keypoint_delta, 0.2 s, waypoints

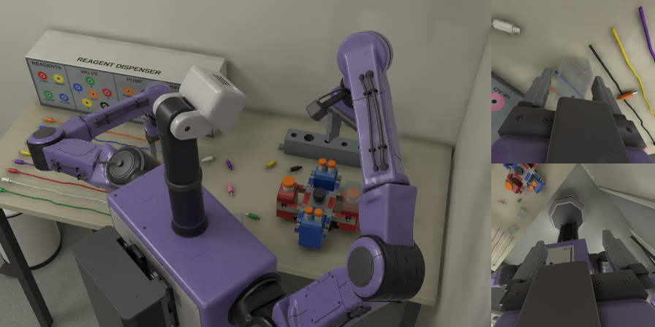R 177 854 845, 0 100 0, 63 0 -78, 94. L -263 1372 1362, 0 100 0, -91 0 -42, 69. Base. Camera 1414, -2 72 69, 100 2 0

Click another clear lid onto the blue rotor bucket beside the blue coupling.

R500500500 L500500500531500514469500486 B500500500
